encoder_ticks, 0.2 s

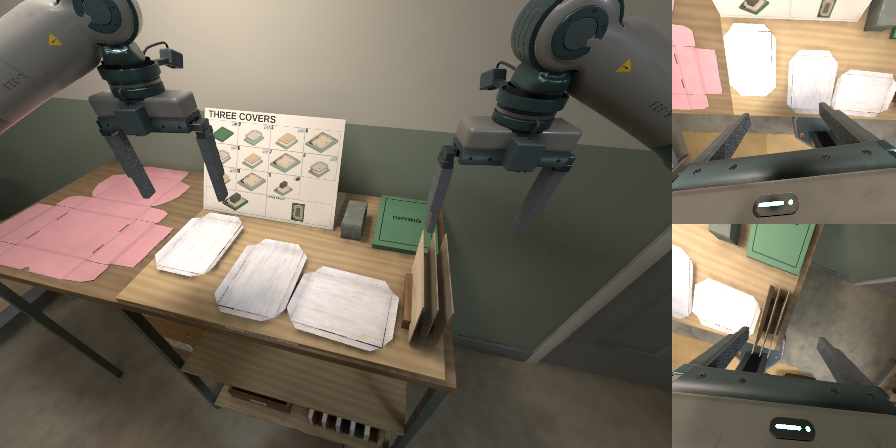R joints 94 40 -62 119 -71 115 -96, 487 -201 249, -1 0 -100, 0 -100 0, 128. L joints 98 52 -67 109 -75 115 -118, 533 303 263, -1 0 -100, 0 -100 -1, 128. Torso joints 667. Base. Camera 146 1 539, 75 5 -66, 6 -100 0
3114,2502,1347,3400,1236,3359,954,128,3161,2636,1283,3292,1196,3359,706,128,667,0,0,2048

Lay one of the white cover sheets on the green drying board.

3116,2500,1347,3402,1236,3359,958,128,3161,2639,1284,3294,1197,3359,705,128,667,0,-1,2048
